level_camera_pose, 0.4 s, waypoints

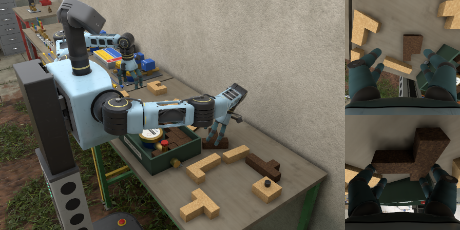R 146 814 1140, -45 89 -1, 2 0 -100, 109, tips 19 -61 131, 19 64 130, -19 47 135, -19 -45 134. L -235 700 1434, 0 100 -1, 84 0 -54, 84, tips 19 50 131, 19 -50 131, -19 -50 131, -19 50 131. Base. Camera 1660, -2 53 85, 100 3 0
R537703535455589499502500400109t500500500i500500500m500500500r500500500 L441675609500600499584500446084t500500500i500500500m500500500r500500500 B500500500

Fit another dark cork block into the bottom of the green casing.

R534692536459591500519509402092t500520503i500469504m500486500r500515500 L441675609500600500584500446084
